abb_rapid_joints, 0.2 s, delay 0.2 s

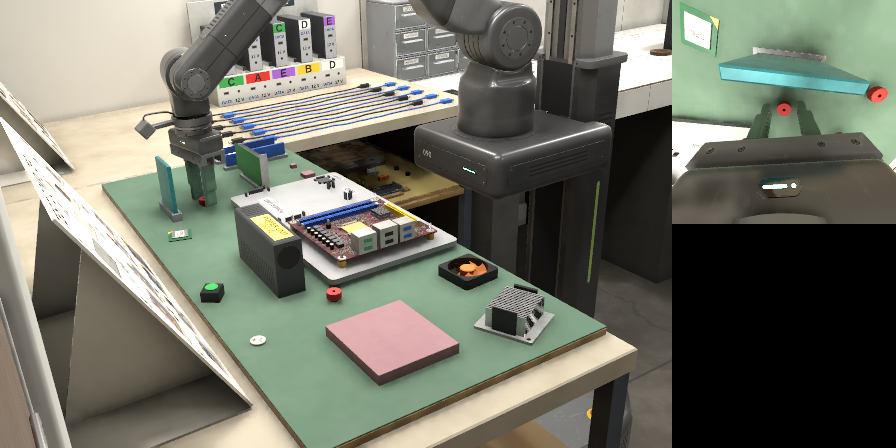R joints 9 58 74 0 48 -20, 615 -150 32, -1 0 -100, 19 -98 0, 36. Torso joints 483. Base. Camera 966 997 483, -43 -80 -41, -87 50 -6
MoveAbsJ [8.6,57.7,74.5,-0.1,48.0,-19.7], vmax, fine, tool0;
g_MoveTo 36.4;
Set_torso [482.5];
Set_base [0.0,0.0,0.0];

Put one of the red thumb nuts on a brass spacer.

MoveAbsJ [8.7,57.6,74.6,0.4,47.7,-20.1], vmax, fine, tool0;
g_MoveTo 0.4;
Set_base [0.0,0.1,0.0];
